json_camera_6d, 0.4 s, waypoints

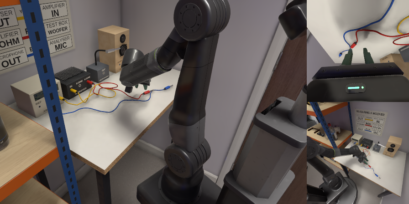R -58 -75 1010, 8 36 93, -97 -20 17, 33. Camera 573, 7 -82 -56
{"arm": {"position": [-0.058, -0.075, 1.010], "rotation": [-0.248, 0.911, -0.329, -0.965, -0.203, 0.166], "gripper": 0.033}}

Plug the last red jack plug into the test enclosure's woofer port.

{"arm": {"position": [-0.041, -0.072, 1.038], "rotation": [-0.321, 0.899, -0.298, -0.935, -0.252, 0.250], "gripper": 0.033}}
